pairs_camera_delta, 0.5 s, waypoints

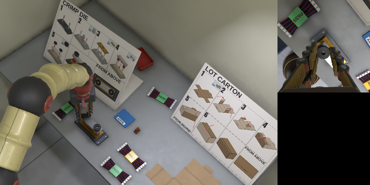R -214 81 1823, -6 51 86, 99 -10 13, 26. Base. Camera 2489, 6 -51 -86

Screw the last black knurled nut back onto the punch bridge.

position x=+0 y=+0 z=+1 rotation rx=-3.6 ry=+31.0 rz=+51.9 grip=-10
